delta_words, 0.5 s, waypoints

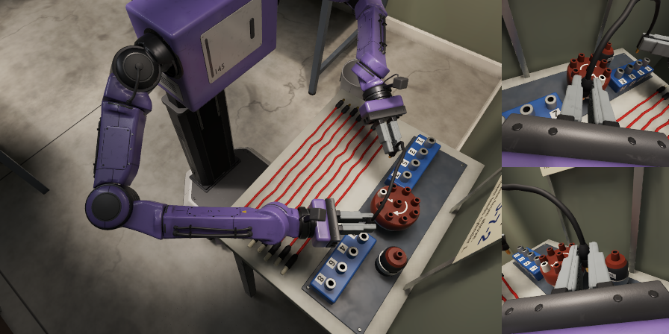R 226 700 263, 100 9 2, 2 0 -100, 14. L 322 700 458, 20 35 -91, -98 -1 -21, 14. Base. Camera 867, -4 86 51, 100 4 0

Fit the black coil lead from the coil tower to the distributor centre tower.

R right 61 down 15 near 49 cw 11 close 14 L down 13 near 103 ccw 12 close 14 B500500500
